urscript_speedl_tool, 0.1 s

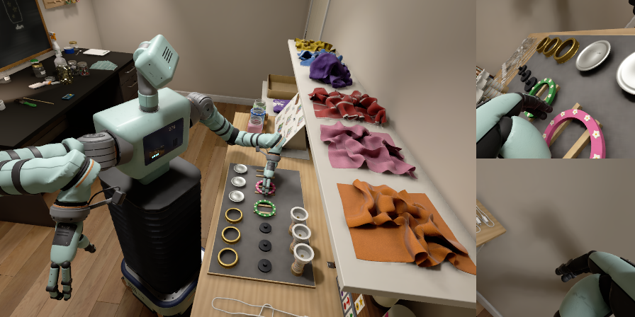R -284 531 291, 0 100 0, -9 0 -100, 81, tips 13 -10 103, 18 89 104, 3 90 105. L 185 816 883, -1 100 -3, 18 3 98, 81, tips 13 17 99, 18 -96 100, 3 -96 102. Base. Camera 852, 4 61 79, 100 -7 0

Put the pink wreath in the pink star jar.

speedl(in_tool([0.000, 0.000, 0.000, 0.00, 0.00, 0.00]), a=5) # right
rq_move(0) # right
set_thumb([0.000, 0.000, 0.000]) # right
set_index([0.000, 0.000, 0.000]) # right
set_middle([0.000, 0.000, 0.000]) # right
speedl(in_tool([-0.005, -0.005, 0.016, 0.00, 0.00, 0.00]), a=5) # left
rq_move(0) # left
set_thumb([0.000, 0.000, 0.000]) # left
set_index([0.000, 0.000, 0.000]) # left
set_middle([0.000, 0.000, 0.000]) # left
set_base([0.000, 0.000, 0.00])
